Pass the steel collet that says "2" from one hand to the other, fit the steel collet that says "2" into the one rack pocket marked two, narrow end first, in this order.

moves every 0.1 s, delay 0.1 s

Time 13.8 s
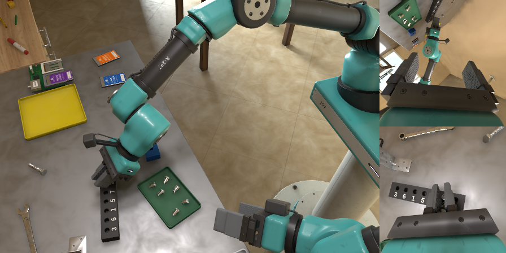C550 R443690361434566464452500588010 L517649321415530544450427453094

hold
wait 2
R500499500
hold
R500499500500500500516
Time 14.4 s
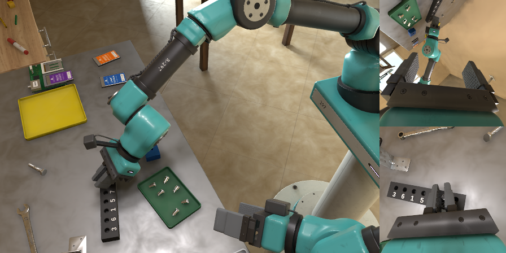C550 R443690361434566464452500588010 L517649321415530544450427453094

R500500500
hold
hold
R500499500
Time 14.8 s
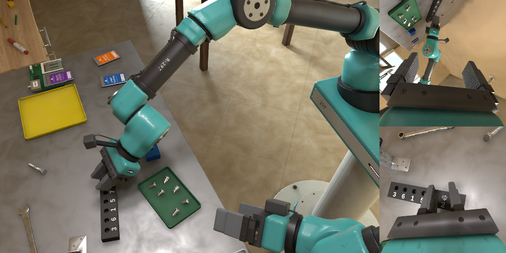C550 R443690361434566464452500588026 L517649321415530544450427453094

R500492500
R501484501500500500530
R508474504
R516468508500500500540
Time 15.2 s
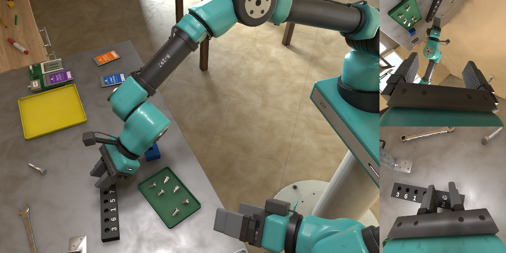C550 R443685362434566464452500588034 L517649321415530544450427453094

R525465513500500500540
R532469517500499500540
R531474517500500500537
R525482513
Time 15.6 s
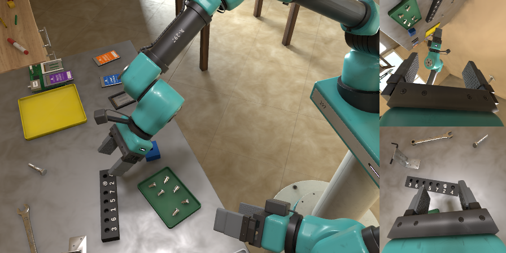C550 R456670369434565464452500588075 L517649321415530544450427453094

R515491507
hold
hold
R500501500
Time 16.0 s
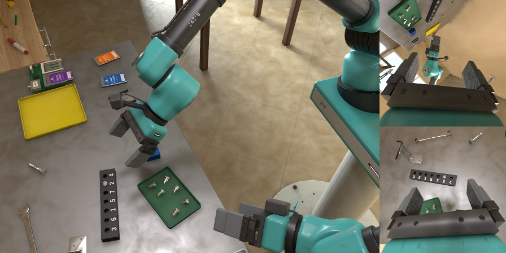C550 R460667370434566464452500588094 L517649321415530544450427453094

hold
hold
hold
hold
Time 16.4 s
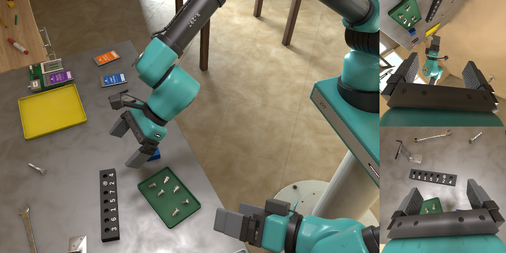C550 R460667371434566464452500588094 L517649321415530544450427453094

hold
hold
hold
hold
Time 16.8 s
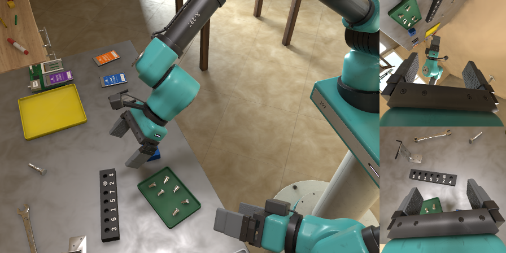C550 R460667371434566464452500588094 L517649321415530544450427453094

done
